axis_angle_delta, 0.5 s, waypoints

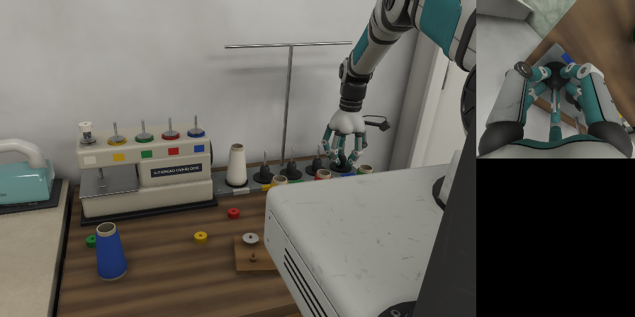R 721 -237 46, 0 0 -100, 11 99 0, 36, tips 0 -26 146, 24 -8 146, 15 21 146, -15 21 146, -25 -8 146. Base. Camera -156 340 524, 86 -26 -44, -28 -96 2

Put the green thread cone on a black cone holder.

position: -3.0 0.7 8.4; gripper: 4.8; thumb: 0.0 -0.6 0.0; index: 0.6 -0.2 0.0; middle: 0.4 0.5 0.0; ring: -0.3 0.5 0.0; little: -0.5 -0.1 0.0
base: 0.0 0.0 0.0
